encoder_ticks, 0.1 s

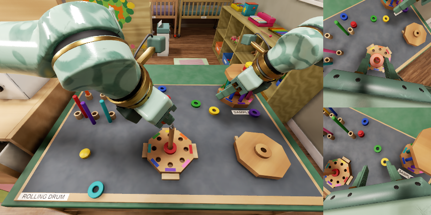R joints 120 59 -102 115 -107 70 -5, 546 -206 147, 37 34 -87, 68 -74 0, 52. L joints 114 27 -81 130 -128 94 31, 413 -1 190, 34 -36 -87, -73 -68 -1, 39. Torso joints 227. Base. Head 0 46. Camera 196 0 441, 69 0 -72, 0 -100 0
3410,2722,885,3355,827,2839,1991,52,3342,2357,1124,3531,596,3116,2401,39,227,0,0,2048,2048,2576

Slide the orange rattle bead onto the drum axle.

3367,2689,863,3328,730,2804,2131,52,3339,2312,1121,3518,582,3114,2424,0,226,0,0,2048,2048,2577
